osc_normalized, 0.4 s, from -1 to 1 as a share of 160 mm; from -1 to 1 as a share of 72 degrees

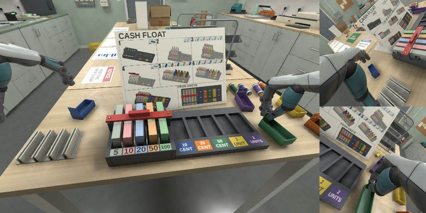R 566 -406 63, 0 0 -100, 100 5 0, 0, tips 21 49 153, 29 66 155, 6 68 154. L 602 262 153, 0 0 -100, -87 50 0, 119, tips 21 30 142, 30 -146 143, 6 -147 144. Base. Head -7 39. Camera 268 -11 364, 78 -9 -62, -12 -99 0

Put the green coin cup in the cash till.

[0.114, 0.419, 0.250, 0.045, -0.027, -0.014, 1.00, 0.000, 0.000, 0.000, 0.000, 0.000, 0.000, 0.000, 0.000, 0.000, 0.000, 0.000, 0.000, 0.000, 0.000, 0.000, -1.00, 0.000, 0.000, 0.000, 0.000, 0.000, 0.000, 0.000, 0.000, 0.000, 0.000, 0.000, 0.000, 0.000, 0.000]
